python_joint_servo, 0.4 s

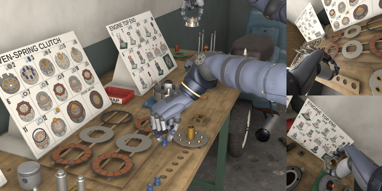R joints 86 57 -55 96 69 -91 32, 585 -331 264, 0 0 -100, 100 -1 0, 38, tips 15 19 124, 24 72 125, 6 73 125, -10 43 56, -22 42 51. L joints 110 83 -116 125 51 -74 80, 469 406 76, 0 0 -100, -85 -52 -1, 2, tips 15 -34 124, 16 -59 126, 6 -44 66, -10 -41 58, -21 -40 53. Torso joints 636. Base. Camera 221 1205 532, 33 -87 -37, -93 -36 0
right.servo_j([1.509, 1.000, -0.964, 1.677, 1.209, -1.597, 0.564])
right.gripper.move(0.038)
right.move_thumb(0.015, 0.019, 0.124)
right.move_index(0.024, 0.072, 0.125)
right.move_middle(0.006, 0.073, 0.125)
right.move_ring(-0.010, 0.043, 0.056)
right.move_little(-0.022, 0.042, 0.051)
left.servo_j([1.912, 1.454, -2.023, 2.179, 0.893, -1.298, 1.398])
left.gripper.move(0.002)
left.move_thumb(0.015, -0.034, 0.124)
left.move_index(0.016, -0.059, 0.126)
left.move_middle(0.006, -0.044, 0.066)
left.move_ring(-0.010, -0.041, 0.058)
left.move_little(-0.021, -0.040, 0.053)
torso.move(0.636)
base.move(0.000, 0.000, 0.000)

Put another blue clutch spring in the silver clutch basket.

right.gripper.move(0.024)
right.move_thumb(0.018, 0.048, 0.116)
right.move_index(0.022, 0.058, 0.122)
right.move_middle(0.006, 0.059, 0.120)
right.move_ring(-0.011, 0.042, 0.056)
right.move_little(-0.021, 0.041, 0.052)
left.servo_j([1.924, 1.119, -2.018, 2.175, 0.965, -1.419, 1.683])
left.gripper.move(0.000)
left.move_thumb(0.016, -0.045, 0.121)
left.move_index(0.018, -0.048, 0.122)
left.move_middle(0.006, -0.045, 0.063)
left.move_ring(-0.010, -0.041, 0.057)
left.move_little(-0.021, -0.042, 0.051)
